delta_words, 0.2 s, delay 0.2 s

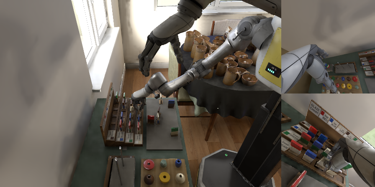R -39 804 828, -3 100 0, -100 -3 4, 0, tips 17 40 134, 18 60 135, 7 49 68, -12 47 60. L 53 290 489, 0 100 0, 91 0 41, 104, tips 9 10 133, 25 -112 135, 6 -113 135, -11 -113 131. Base. Camera 888, -2 64 77, 100 3 0

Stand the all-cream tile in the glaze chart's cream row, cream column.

R right 1 down 8 tipleft 1t501513496i502487495m500500500r500499500 L right 0 B500500500
